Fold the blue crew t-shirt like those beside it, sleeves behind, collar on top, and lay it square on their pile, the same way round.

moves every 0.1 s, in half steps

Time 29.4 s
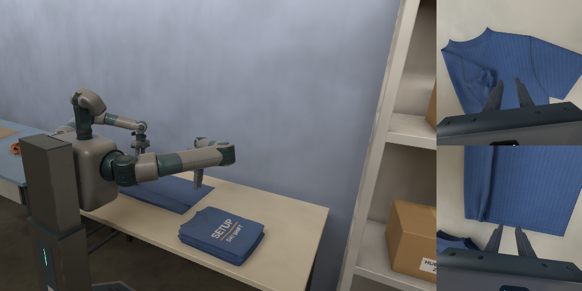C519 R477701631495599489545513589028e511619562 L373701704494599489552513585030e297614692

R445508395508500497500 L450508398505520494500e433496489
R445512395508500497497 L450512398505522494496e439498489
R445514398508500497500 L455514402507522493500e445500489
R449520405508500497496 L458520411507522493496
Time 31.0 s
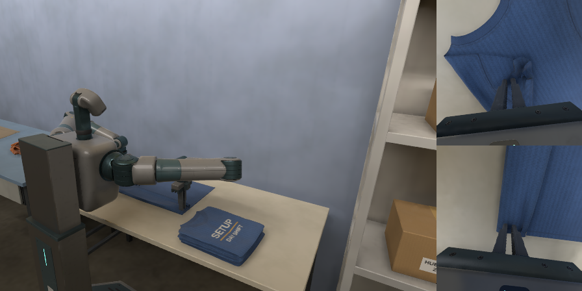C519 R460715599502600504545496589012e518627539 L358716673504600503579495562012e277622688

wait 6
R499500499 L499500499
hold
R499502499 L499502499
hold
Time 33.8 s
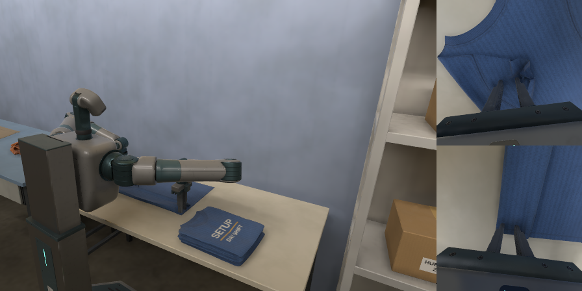C519 R460718599501600504545496589028e518629539 L359718673503600502578496562034e278623688

R505500510500500500507 L512502508500500500510
R505500510 L513500510
R505500510500500500508 L512500508501500499510
R505500510 L513500510
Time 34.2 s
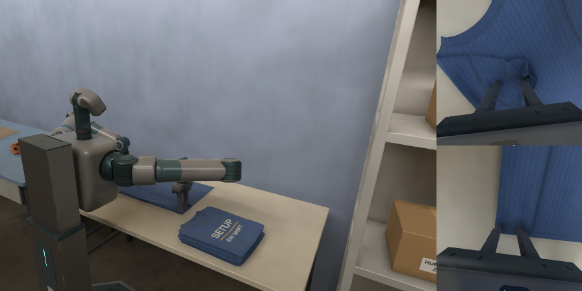C519 R461718601501600504545496589042e517629540 L361718675503600502578496562054e280623689

R505500510501500499507 L512502511501500499510
R505500510 L512502511
R505500510500500500508 L513502510500500500510
R505500510 L513500510
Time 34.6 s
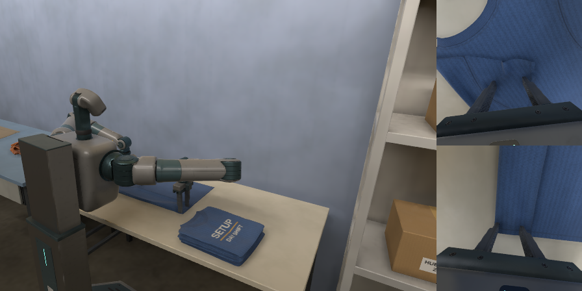C519 R462718602502600504545496589057e517629541 L363718676503600502578496562074e281623689

R503500508500500500507 L513500510501500499510
R505498510 L513500510
R503498508500500500507 L512500508501500499511
R505498510 L513500510
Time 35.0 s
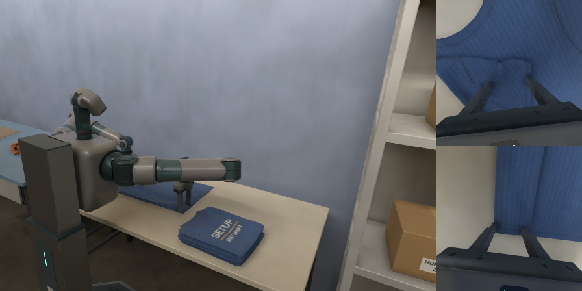C519 R462718604502600504545496589071e517629541 L365718678503600502578496562095e283623690

R505498510500500500507 L513502510501500499510
R505498510 L513502510
R505498510501500499508 L512500508501502499510
R503498508 L512500511
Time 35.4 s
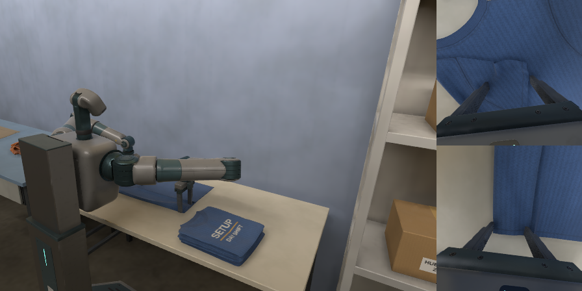C519 R463718606502600504545496589086e517629542 L367718680503600502579496562116e285623690

R504498507 L510502510
R503498506 L509502508
hold
hold
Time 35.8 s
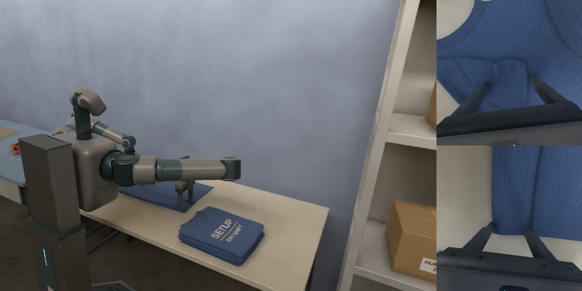C519 R464718607502600504545496589086e517629543 L368718681503600502579497562116e286623691

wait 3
R499500499499500501500
R499504499497500503500
R500506497496500504500
R500508497493500504500
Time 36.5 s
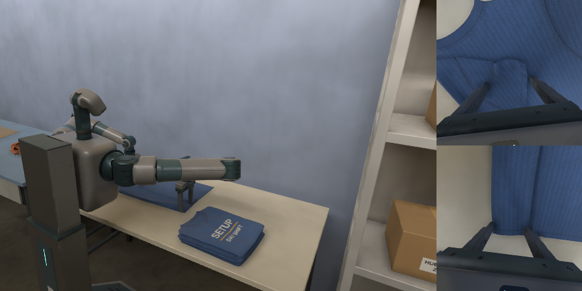C519 R464718607501600503545497589085e517629543 L368718681503600502579497561116e286623691

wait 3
R500502497
hold
R497502494
R495502490
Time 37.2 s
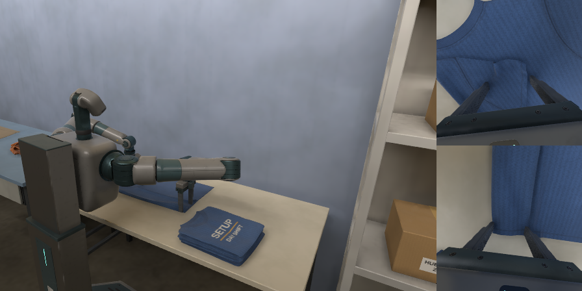C519 R464718607500600501545499589085e517629543 L368718681503600502579497561116e286623691

R494502486
R494502483
R494502480499500501497
R492502479499500501490
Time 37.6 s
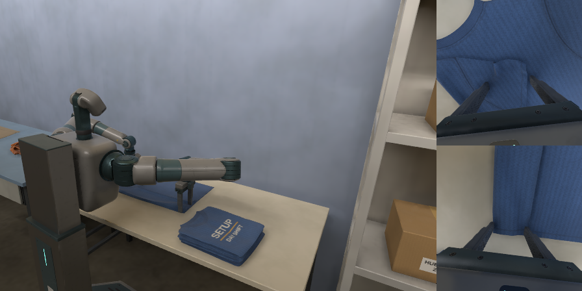C519 R463718605500600501545499589083e517629542 L368718681503600502579497561116e286623691

R492502479
R492502482497500500509
R492502485
R494502489
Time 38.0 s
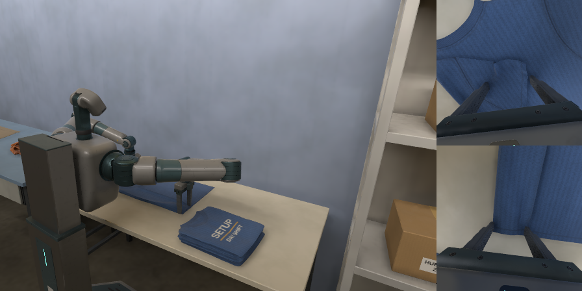C519 R462718603500600501545499589085e517630541 L368718681503600502579497561116e286623691

hold
hold
hold
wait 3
R500494497 L500492500
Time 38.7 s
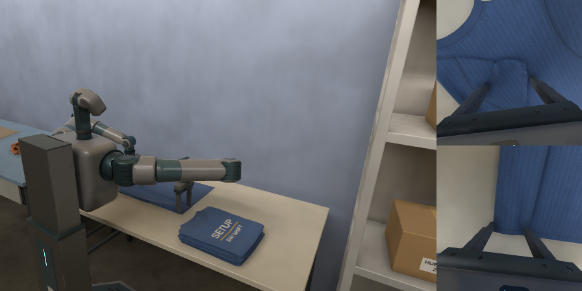C519 R462718602500600501545499589085e517630541 L368718681503600502579497561116e286623691

R500484500 L501482501
R502474504 L503474506
R505468510500500500497 L506468511501500499497e501482499
R508466515 L508464518501498499500e504478498
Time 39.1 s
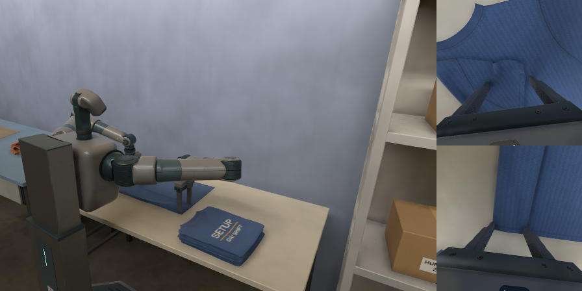C519 R462715602500600500545500589082e517628541 L368715682503600503579496561112e286621690

R511466524500500500497 L511464527500496500494e508474500
R518464533 L514464538500492500500e513480501
R524464545500498500495 L518466548499490501492
R528466554 L521466559500486500500
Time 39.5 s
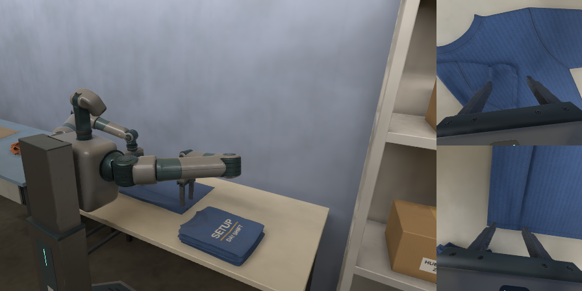C519 R465709609500600500545500589074e517625542 L371709688503600502576496565098e287618690

R533468564500500500495 L526468569500486500492
R537470574 L529470580500484500500
R542472584500500500495e489480547 L534474590500484500492
R546476593 L538478599500484500500e551492507
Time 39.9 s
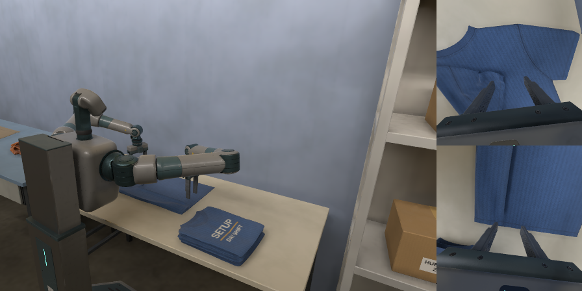C519 R471705619499600500545501589064e516622548 L375705699503600502571497570082e291616691

R549482599500500500494 L540482606501484501491e561498508
R552486602 L543486612501484501500e574502509
R555492605501500499495 L544492613501484501492e578508508
R555496605 L544498613500484500500
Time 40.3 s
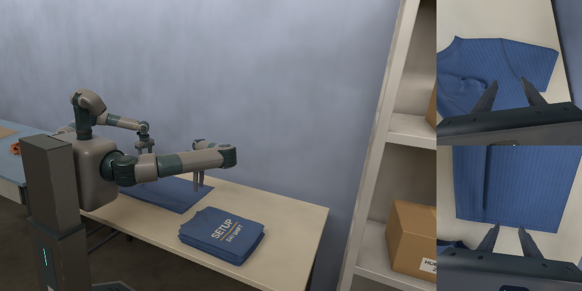C519 R480703637499600499545502589053e512620558 L383702720502600501564498577065e301616692

R554502606501500499495 L543504612500484500492
R551508600 L540510606500484500500
R548514595501500499495 L538514602501484501492
R543518585 L535518591501484501500
